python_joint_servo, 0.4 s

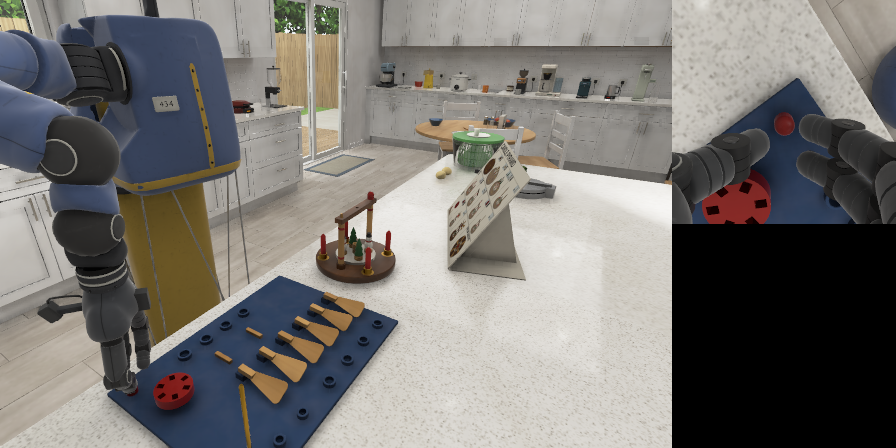R joints 112 53 -129 103 -69 11 -14, 717 -441 57, -7 1 -100, -87 50 6, 21, tips 0 -23 176, 15 21 178, -15 21 178. Torso joints 778. Base. Camera 1274 -556 530, -62 67 -42, 73 68 0
arm.servo_j([1.953, 0.931, -2.252, 1.795, -1.205, 0.187, -0.243])
arm.gripper.move(0.021)
arm.move_thumb(0.000, -0.023, 0.176)
arm.move_index(0.015, 0.021, 0.178)
arm.move_middle(-0.015, 0.021, 0.178)
torso.move(0.778)
base.move(0.000, 0.000, 0.000)

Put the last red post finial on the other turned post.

arm.servo_j([1.917, 0.920, -2.252, 1.777, -1.187, 0.178, -0.247])
arm.move_thumb(0.000, -0.023, 0.177)
arm.move_middle(-0.015, 0.022, 0.178)
